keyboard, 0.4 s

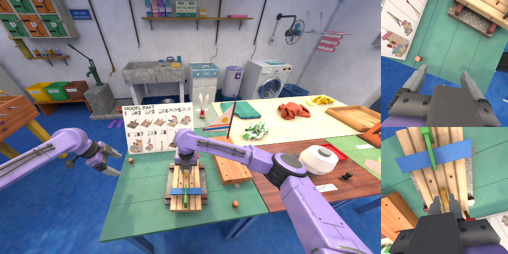R -19 546 338, -1 100 0, -100 -1 3, 23. L -336 499 340, 34 93 17, 32 5 -94, 85. Base. Head -2 39. Camera 655, 0 63 77, 100 0 0

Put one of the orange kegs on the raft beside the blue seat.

R> d82 r33 s8 e31 j9 L> a8 f32 w61 k2 e8 j9 x46
